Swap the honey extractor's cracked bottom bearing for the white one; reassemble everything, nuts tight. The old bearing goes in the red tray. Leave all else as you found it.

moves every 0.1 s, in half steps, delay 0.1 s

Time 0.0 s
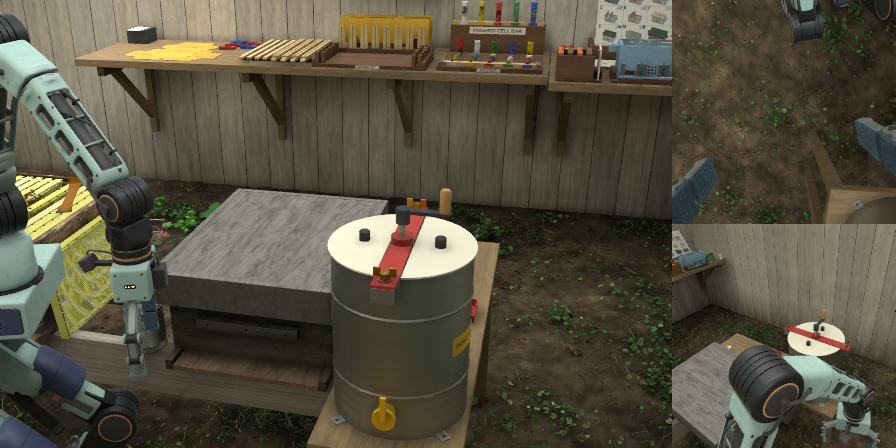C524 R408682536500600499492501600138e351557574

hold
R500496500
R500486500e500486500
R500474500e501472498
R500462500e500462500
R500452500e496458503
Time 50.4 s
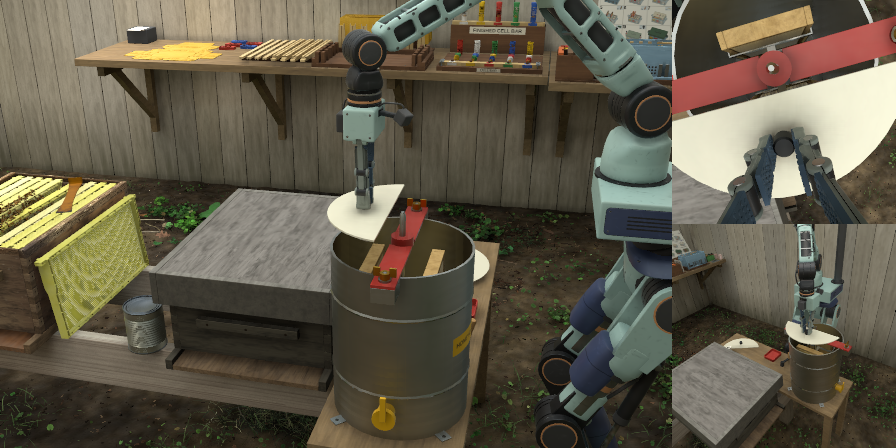C524 R506632602499600500472500404021e587536624

R523454591501508498500
R528478602501510498500
R528496607500510500500
R528502607500510500500
R528508607501512498500
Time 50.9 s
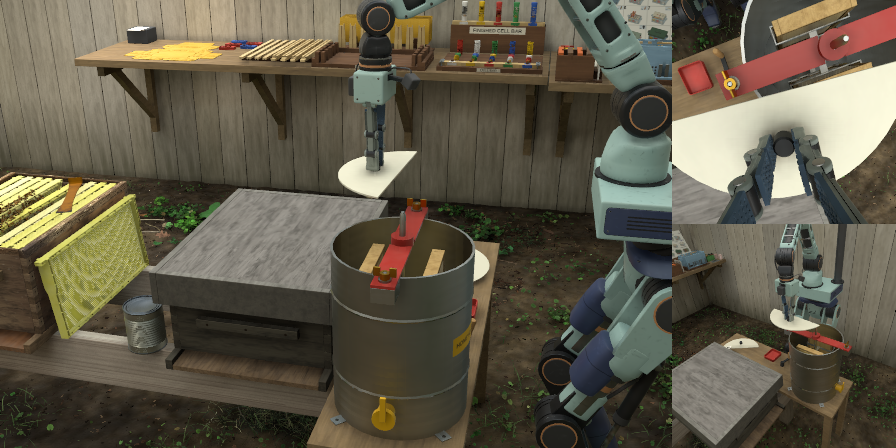C524 R513626629499600500464499407021e596529634

R529512605501512498500
R529518605501510498500
R528522604500510500500
R526536599502510501500
R525550592502510501500
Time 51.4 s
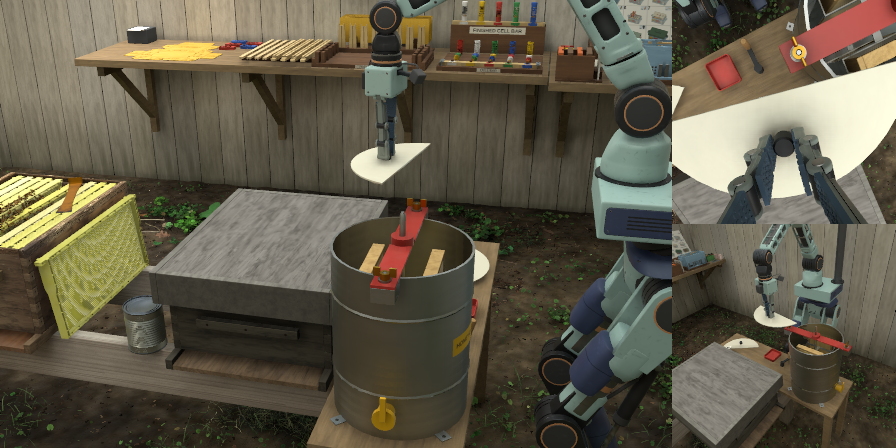C524 R520632657500600499455499411021e599528643

R521570574501508498500
R515588555
R510600530502502501500e468530531
R505606512
R502608501
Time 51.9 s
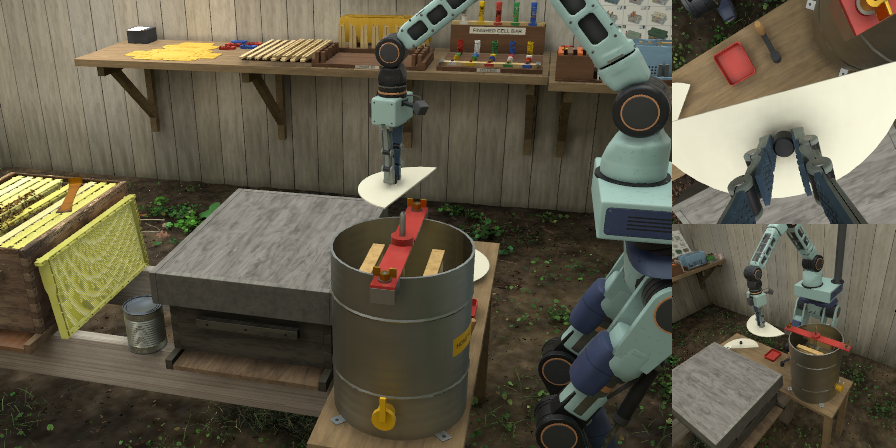C524 R524656670500600500451500413021e592535651

R500608500
R500608500
R501608498
R501608498
R501608498500502500500
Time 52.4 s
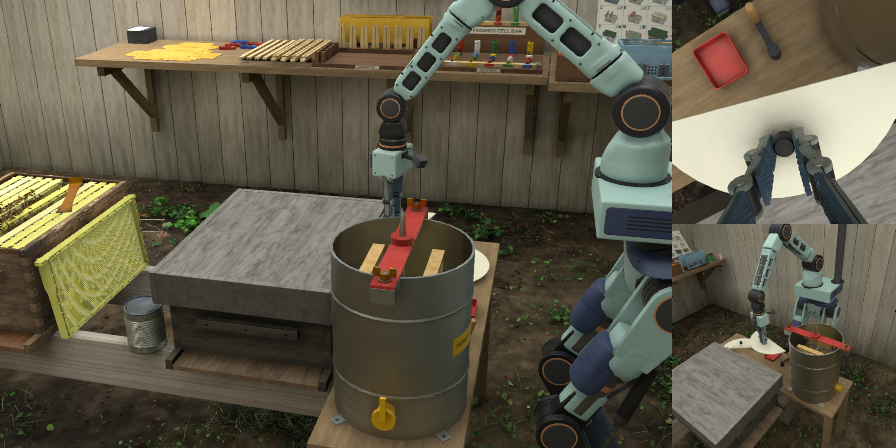C524 R524687670500600500451500413021e578551656

R501608498
R501608498
R500606500
R500606500
R501606498
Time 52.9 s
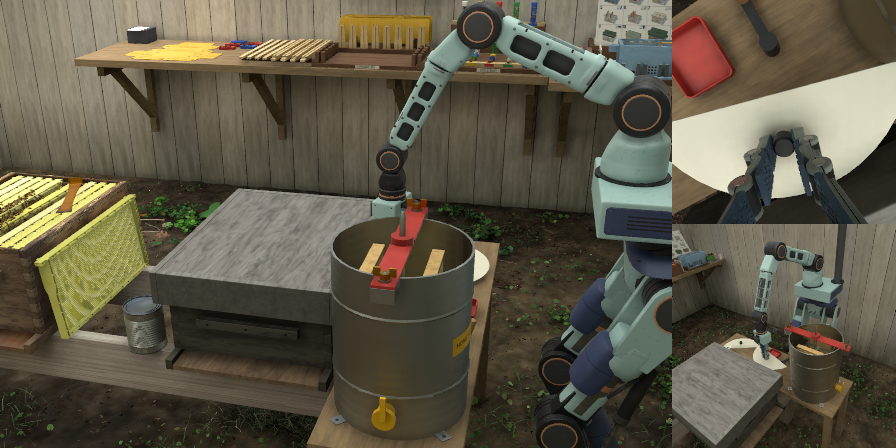C524 R523717670501600500450500413021e567572659

R501604498
R502588501
R502570501
R500546500
R500530500
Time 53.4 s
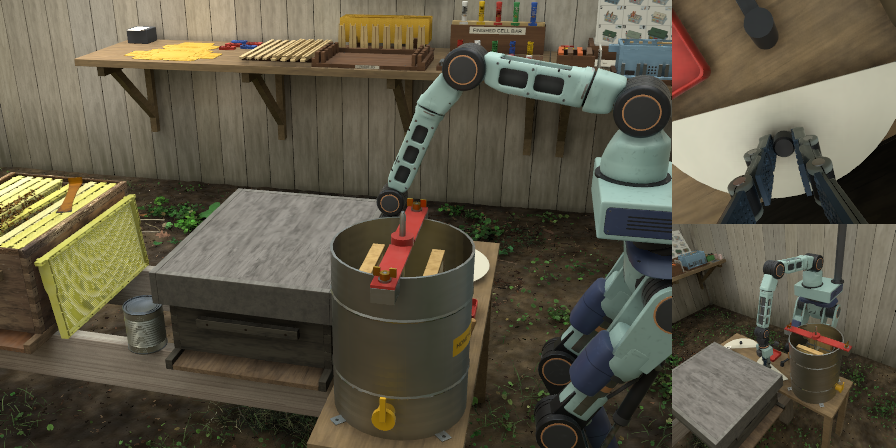C524 R523740670500600500451500413021e562592660

R500514500
hold
hold
R500500500499500502517
R500498500
hold
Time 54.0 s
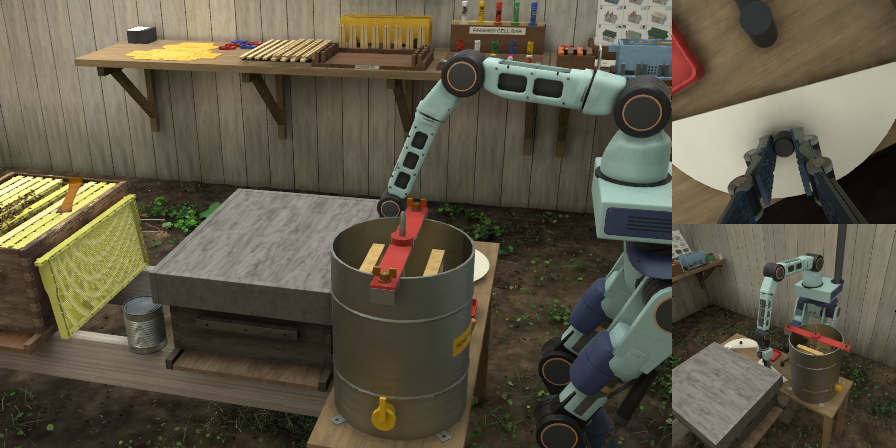C524 R524741670500600500450500413025e562593660

hold
hold
hold
hold
R500474500
R500446500
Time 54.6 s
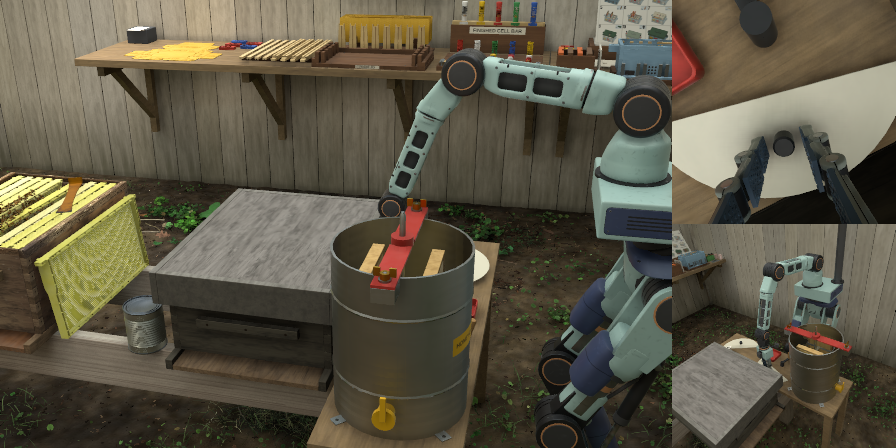C524 R524738670500600500451500413038e562591660

R500418500
R500402500
R499390502
R500390500
R500392500
